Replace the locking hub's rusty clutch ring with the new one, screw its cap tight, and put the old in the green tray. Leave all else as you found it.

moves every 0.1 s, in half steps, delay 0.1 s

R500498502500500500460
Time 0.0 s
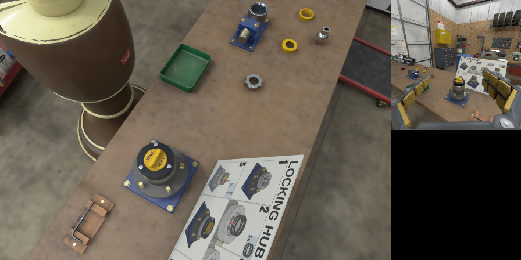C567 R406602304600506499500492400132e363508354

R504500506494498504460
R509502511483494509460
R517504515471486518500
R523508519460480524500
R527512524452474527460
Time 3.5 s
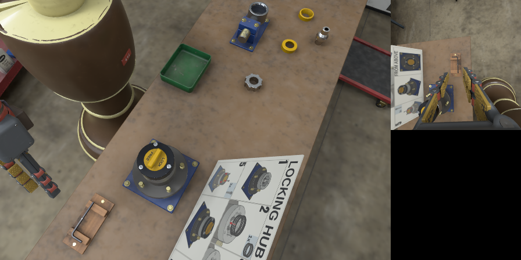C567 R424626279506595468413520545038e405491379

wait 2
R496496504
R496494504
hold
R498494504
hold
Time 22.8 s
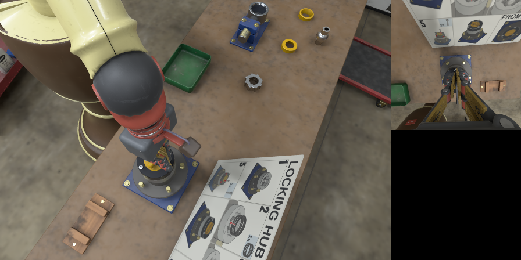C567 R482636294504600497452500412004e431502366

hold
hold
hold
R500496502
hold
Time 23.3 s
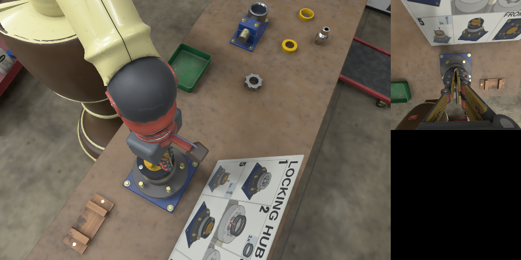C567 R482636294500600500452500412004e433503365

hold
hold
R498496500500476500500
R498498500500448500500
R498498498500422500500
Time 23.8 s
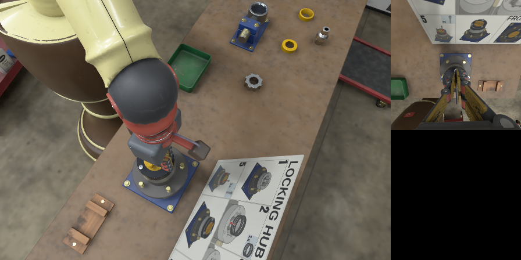C567 R482636294500600500463500407004e434504364

R500498498498402500500
R500498496500388500500
R502498496500382502500
R502498498500380502500
R504498498500380500500
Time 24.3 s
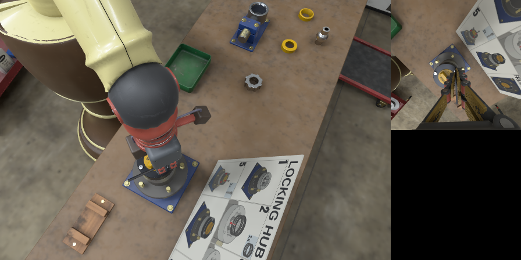C567 R482636292499600500554500416004e434504363

R504498500500380500500
R504498502500380500500
R506498502500380500500
R506498504502380502500
R504498506502380502500
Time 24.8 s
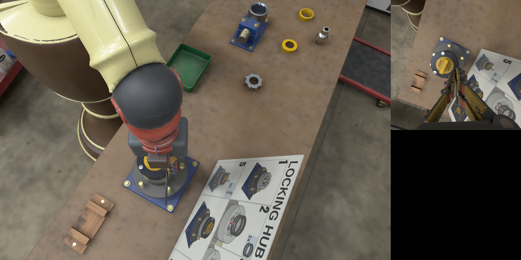C567 R484636292500600499599500511004e434504363

R504498506502380500500
R501498508502380500500
R501498508500380502500
R499498510500380502500
R499498510502378502500
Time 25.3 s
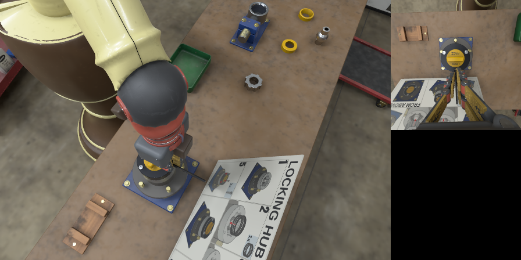C567 R485636293500600499535501594004e435505363

R497498508502378502500
R495498508500380502500
R494498508500380502500
R494498508500380502500
R494498506500380502500
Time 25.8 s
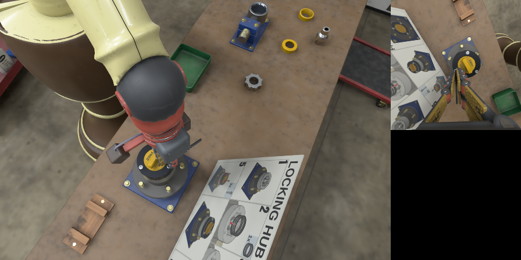C567 R485636295500600500432500573004e435504364

R492498503500384502500
R494498504500402502500
R494496502500426502500
R496490502
R498484502500500500500
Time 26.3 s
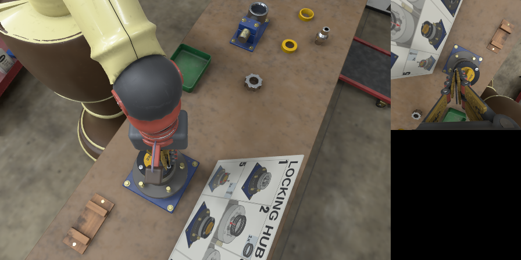C567 R483636295500600500400500495004e434503365

R500482502498538500500
R502488502498568500500
R504496502500592500500
R506498498500604498500
R504498498498608498500
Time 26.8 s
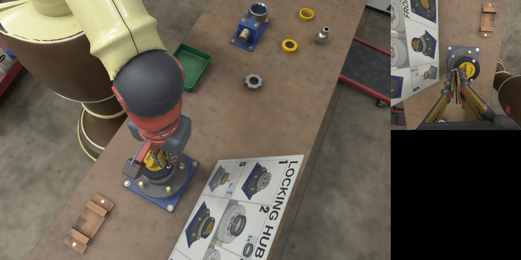C567 R484634295500600500412500547004e434503365

R502496498498610498500
R502494498500610498500
R500494496500610498500
R498496496500610500500
R498498498500610500500
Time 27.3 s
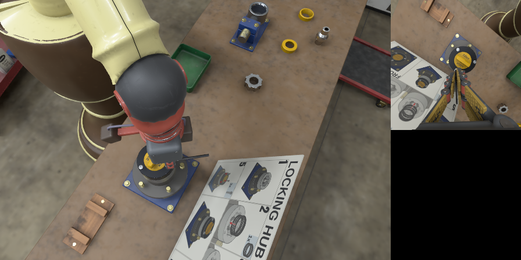C567 R485634293500600500493500600004e434504364

R498498498498610498500
R496496498498610498500
R494494500500610498500
R494496500500612498500
R494496500500612500500
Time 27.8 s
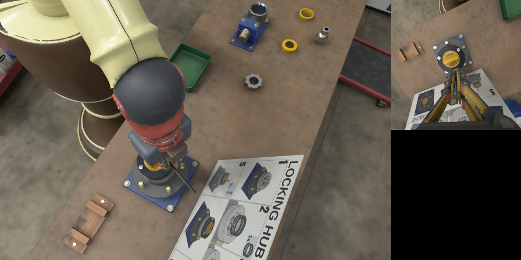C567 R484634292500600500581500559004e434504364

R494496502500610500500
R494496502498610498500
R492496503498610498500
R492496505498610498500
R494496506500610498500
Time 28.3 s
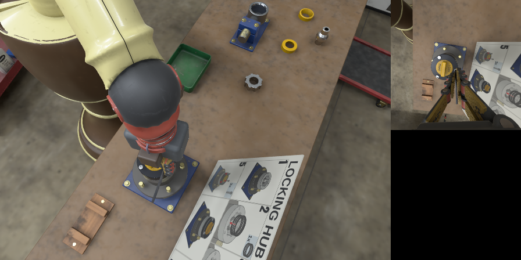C567 R483634292500600500593500462004e434504364

R495496508500610498500
R495496508500610500500
R497496508500610500500
R499496508498610500500
R499496508498604498500
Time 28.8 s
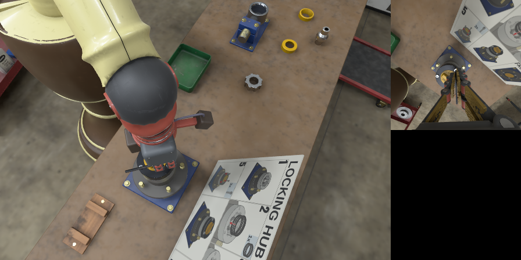C567 R482634293500600500517500401004e433503364

R499496508498594498500
R498498506500572498500
R500500504500548500500
R500502504500526500500
R500502504
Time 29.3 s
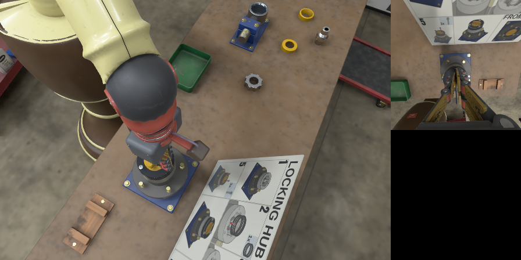C567 R482634294500600500452500412004e433503365

R498504504
R498504502
R500504502
R500500502
hold
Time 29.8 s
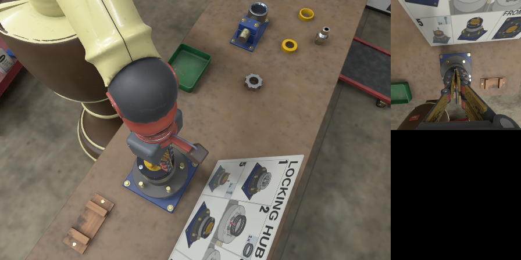C567 R482636294500600500450500413004e433504364

hold
R500498502500476500500
R498498500500448500500
R498498498500420500500
R498498498500400500500
R500498498500388502500
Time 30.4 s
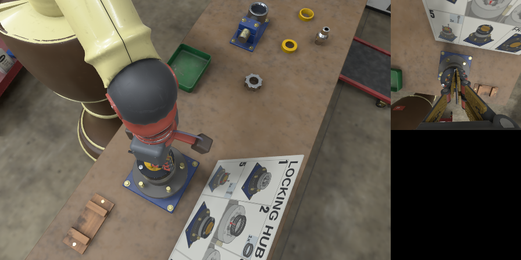C567 R482636294500600500482500402004e433504364

R502498498500382502500
R502498498500378500500
R504498498500378500500
R504498500500378500500
R506498502500378502500
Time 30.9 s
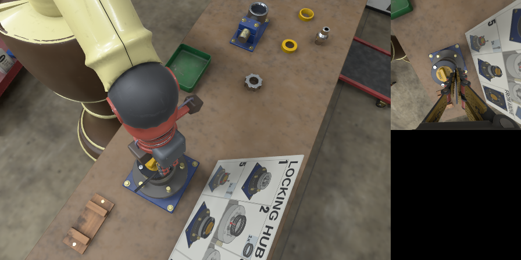C567 R482636292500600499578500437004e434504363

R506498502502378502500
R504498504502378502500
R504498506502380500500
R503498508500380500500
R501498508500378502500
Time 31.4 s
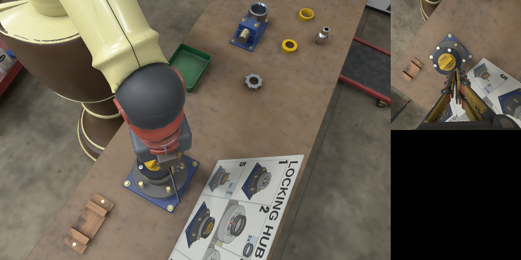C567 R484636292500600499591500542004e435505363

R501498508502378502500
R499498508502380502500
R499498510502380502500
R497498510500378502500
R495498510500378502500
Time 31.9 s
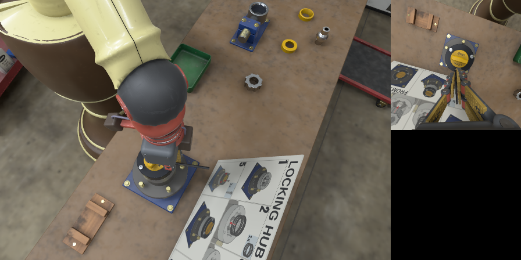C567 R485636293500600500503500600004e435504364

R495498508500380502500
R494498508500380502500
R494498506500380502500
R492498503500382502500
R494498504500400502500
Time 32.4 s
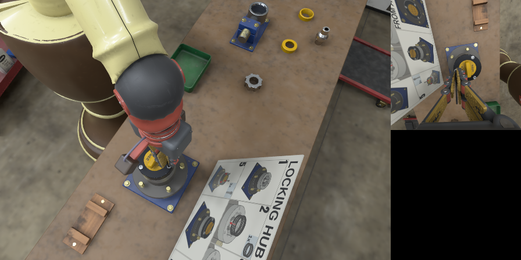C567 R484636295500600499412501547004e434504365

R496496502500426502500
R498490502
R500484502500500500500
R500484502498538500500
R502488502498568498500
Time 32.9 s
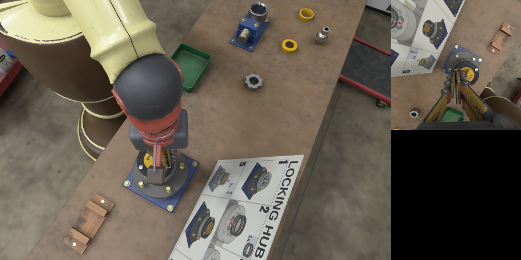C567 R483635295500600500400500497004e434503365

R504496502500592498500
R504496498500604498500
R504498498500608500500
R502496498500610500500
R500496498500610500500
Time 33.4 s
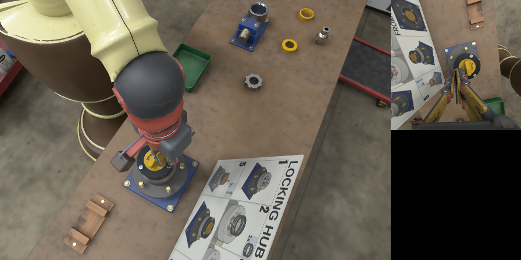C567 R485634294500600500429500571004e434503365

R500496498498610498500
R500496498498610498500
R498496498498610498500
R496496498500610498500
R496496498500612498500
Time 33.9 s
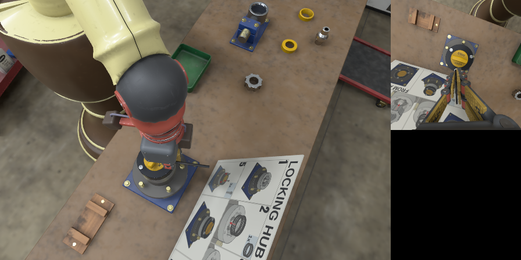C567 R485634293500600499523501597004e434504364

R494496498500612498500
R494496498500610500500
R494496500500610500500
R494496502498610498500
R492496503498610498500
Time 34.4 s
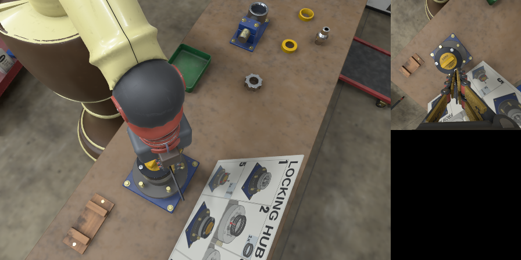C567 R484634292499600500595500532004e434504363

R492494503498610498500
R494496504500610498500
R496498506500610500500
R495498508500612500500
R495496508498612498500
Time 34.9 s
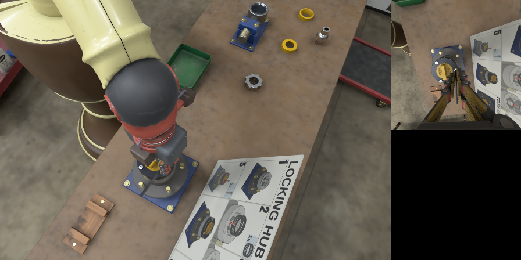C567 R482634292500600500577500436004e433504364

R495496510498610498500
R497496510500608498500
R499496508500602500500
R500496506500594500500
R500498506498572500500
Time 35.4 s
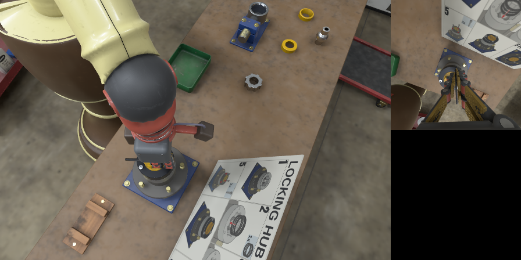C567 R482634294500600500488500401004e433503365

R500498506498550500500
R500500504500526500500
R498502502
R498506502
R498504504
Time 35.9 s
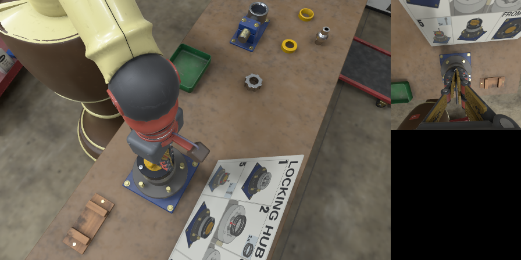C567 R482635294499600500451499413004e433503365

R500504504
Re506496492
hold
hold
R498498502500476500500
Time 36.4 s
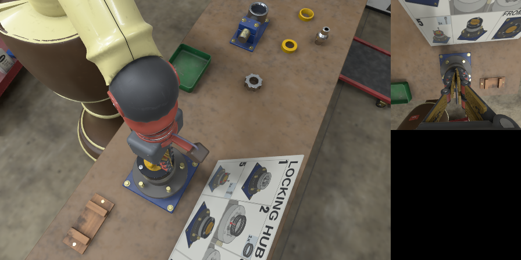C567 R482635294499600500451499413004e434503364

R498498500500448500500
R498498498500420500500
R498498498500402500500
R500498498500388500500
R502498498500382500500
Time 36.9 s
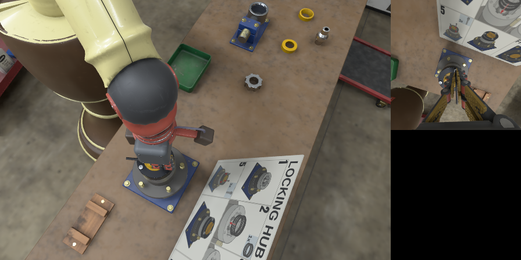C567 R482635293500600500501500400004e433503364

R502498498500378502500
R504498498500378502500
R504498500502378502500
R506498502502378500500
R506498502502378500500
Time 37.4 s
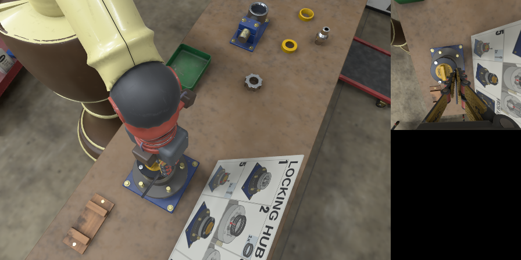C567 R483635292499600499590500456004e434504363

R506498504500380500500
R504498506500380502500
R504498506500380502500
R503498508502378502500
R501498508502378502500
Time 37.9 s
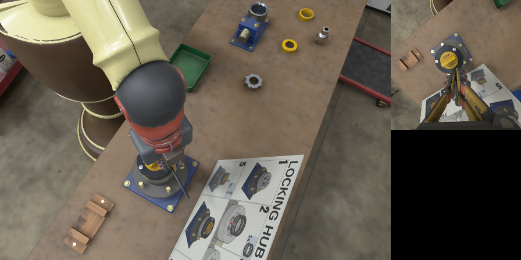C567 R485635292500600499579501561004e435504363

R499498510502380502500
R499498510502380500500
R497498510502380502500
R495498510500378502500
R495498508500378502500
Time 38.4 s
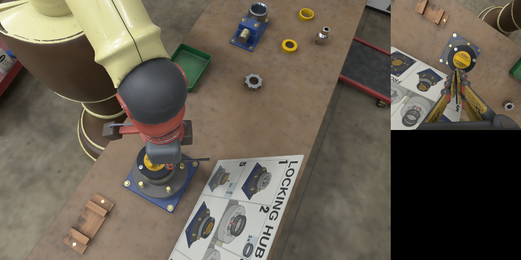C567 R485635294500600500481500598004e435504364

R494498508500380502500
R494498506500380502500
R492498503500382502500
R494498504500400502500
R494496502500426502500
